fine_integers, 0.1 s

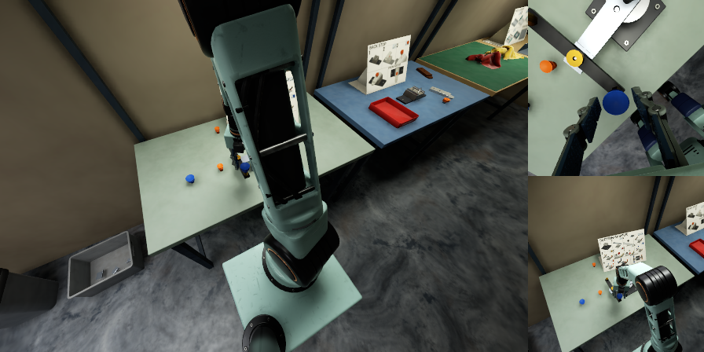R 415 -32 159, 0 0 -100, -55 -84 0, 54. Base. Head -27 55. Camera -16 102 719, 51 -26 -82, -46 -89 0
41474,-3183,15922,-30095,8976,-57,5424,0,0,0,-4743,9601

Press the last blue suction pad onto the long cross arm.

41477,-3178,15930,-30122,8956,-22,5589,25,18,1,-4732,9596
